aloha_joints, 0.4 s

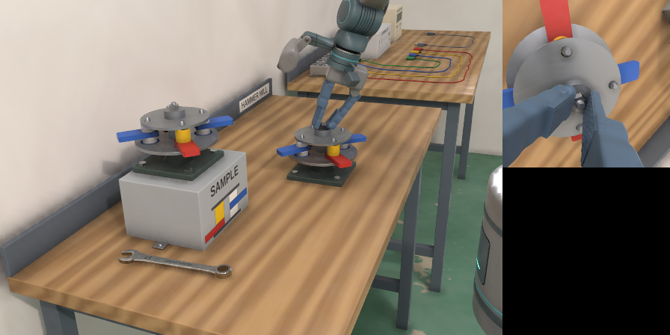R joints 26 26 116 31 27 17, 535 -180 124, 31 11 -94, 88 33 33, 14. Torso joints 180. Camera 174 982 530, 39 -84 -39, -91 -40 -4
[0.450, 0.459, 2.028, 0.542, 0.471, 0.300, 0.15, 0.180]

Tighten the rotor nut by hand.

[0.428, 0.457, 2.048, 0.500, 0.405, 0.502, 0.07, 0.179]
